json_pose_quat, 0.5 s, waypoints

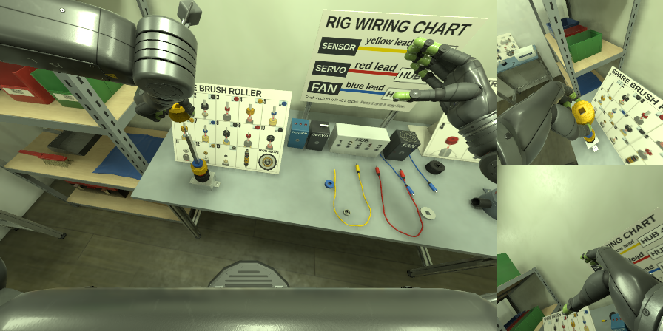R 410 -299 438, 46 89 0, 82 -42 39, 96, tips 15 -12 123, 21 106 124, 4 106 125, -13 107 122, -28 104 102. L 428 165 336, 42 -15 -90, -32 -95 1, 31, tips 15 -15 125, 15 -77 125, 6 -45 63, -10 -43 56, -22 -42 51. Base. Head 0 54. Camera 63 -1 620, 58 0 -81, 0 -100 0
{"right": {"position": [0.410, -0.299, 0.438], "rotation": [0.240, -0.518, -0.482, -0.665], "gripper": 0.096, "thumb": [0.015, -0.012, 0.123], "index": [0.021, 0.106, 0.124], "middle": [0.004, 0.106, 0.125], "ring": [-0.013, 0.107, 0.122], "little": [-0.028, 0.104, 0.102]}, "left": {"position": [0.428, 0.165, 0.336], "rotation": [0.040, 0.961, -0.157, 0.225], "gripper": 0.031, "thumb": [0.015, -0.015, 0.125], "index": [0.015, -0.077, 0.125], "middle": [0.006, -0.045, 0.063], "ring": [-0.010, -0.043, 0.056], "little": [-0.022, -0.042, 0.051]}, "base": [0.000, 0.000, 0.000], "head": [0.001, 0.949]}

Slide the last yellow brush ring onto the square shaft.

{"right": {"position": [0.411, -0.299, 0.438], "rotation": [0.239, -0.518, -0.482, -0.665]}, "left": {"position": [0.425, 0.166, 0.207], "rotation": [0.040, 0.961, -0.170, 0.214], "gripper": 0.015, "thumb": [0.016, -0.028, 0.123], "index": [0.017, -0.064, 0.124], "ring": [-0.010, -0.044, 0.055], "little": [-0.021, -0.041, 0.051]}, "head": [-0.002, 0.947]}
